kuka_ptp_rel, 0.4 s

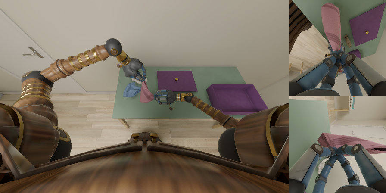R joints 87 51 -125 103 127 -42 -53, 506 -96 1008, 16 95 -27, 73 7 68, 3, tips 0 -12 175, 10 -3 173, -2 10 173, -14 1 175. L joints 49 71 -87 126 82 -76 -85, 539 18 1226, 0 -48 -88, 94 31 -16, 0, tips 0 10 183, 8 -1 182, -5 -6 182, -12 5 181. Torso joints 561. Base. Head 0 62. Camera 100 -1 1786, 47 0 -89, 0 -100 0

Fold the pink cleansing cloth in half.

R: PTP_REL {A1 -0.53, A2 1.87, A3 0.15, A4 1.19, A5 -1.00, A6 0.98, A7 1.83}
R: GRIP(0.0)
L: PTP_REL {A1 0.16, A2 0.24, A3 -0.51, A4 -0.15, A5 0.15, A6 0.27, A7 4.03}
